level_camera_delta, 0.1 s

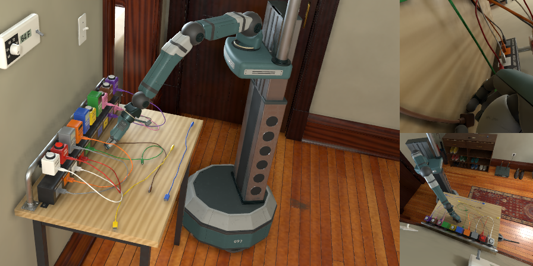R -252 1216 1684, -46 87 14, -30 0 -95, 13, tips 17 27 106, 17 67 107, 7 43 74. Base. Camera 1216, 6 55 83, 99 -11 0

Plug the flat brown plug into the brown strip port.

R499501501500500500499t500499501i500499501m500500500
